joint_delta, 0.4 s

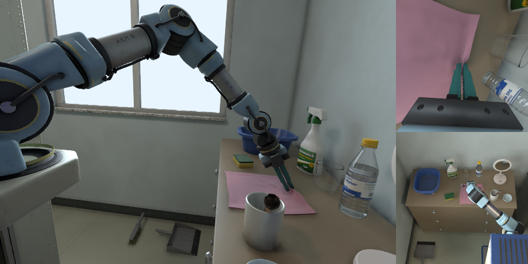R joints 29 58 -35 94 41 12 96, 517 -708 23, 2 -52 -86, 3 -85 52, 4. Torso joints 671. Camera -90 -477 328, 97 12 -23, 14 -99 4

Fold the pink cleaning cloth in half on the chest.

R426520538641544118538496
